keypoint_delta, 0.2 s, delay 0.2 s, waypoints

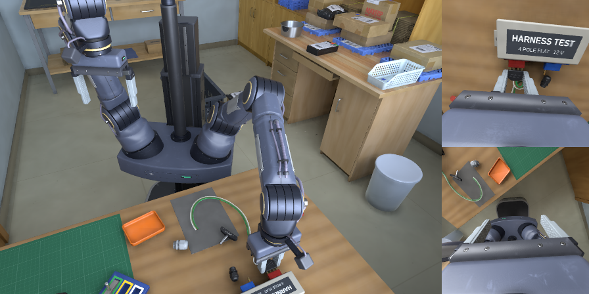R -269 359 631, 0 100 0, -100 0 10, 110. L 122 658 371, 0 100 0, -91 0 -40, 31. Base. Camera 697, 1 63 78, 100 -1 0

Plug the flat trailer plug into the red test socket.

R500500499 L502499496528500511472500487 B500500499
